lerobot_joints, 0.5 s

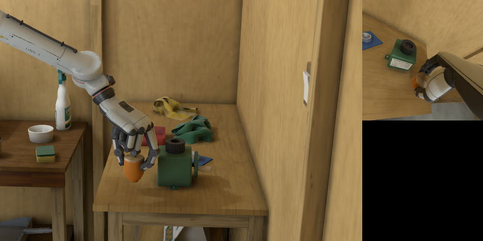R joints -3 -3 122 -47 41 50, 584 -29 90, 0 0 -100, 85 -53 0, 49, tips 21 32 176, 34 102 178, 9 102 178, -14 60 80, -31 59 72. Torso joints 369. Camera 398 -1622 726, 19 93 -30, 98 -19 3
{"j1.pos": -3.3, "j2.pos": -2.9, "j3.pos": 121.8, "j4.pos": -47.5, "j5.pos": 40.7, "j6.pos": 50.4, "grip.pos": 36, "thumb_x.pos": 21.4, "thumb_y.pos": 32.2, "thumb_z.pos": 176.4, "index_x.pos": 33.8, "index_y.pos": 101.7, "index_z.pos": 178.0, "middle_x.pos": 8.8, "middle_y.pos": 102.5, "middle_z.pos": 177.5, "ring_x.pos": -14.1, "ring_y.pos": 60.2, "ring_z.pos": 79.7, "little_x.pos": -31.2, "little_y.pos": 59.4, "little_z.pos": 72.1, "t1.pos": 369.0}

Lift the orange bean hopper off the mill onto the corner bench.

{"j1.pos": -3.5, "j2.pos": -0.6, "j3.pos": 123.9, "j4.pos": -51.1, "j5.pos": 37.9, "j6.pos": 57.2, "grip.pos": 25, "thumb_x.pos": 25.0, "thumb_y.pos": 74.2, "thumb_z.pos": 163.2, "index_x.pos": 31.0, "index_y.pos": 80.2, "index_z.pos": 172.8, "middle_x.pos": 8.4, "middle_y.pos": 81.7, "middle_z.pos": 170.2, "ring_x.pos": -14.5, "ring_y.pos": 59.8, "ring_z.pos": 79.9, "little_x.pos": -30.3, "little_y.pos": 58.7, "little_z.pos": 72.6, "t1.pos": 369.1}
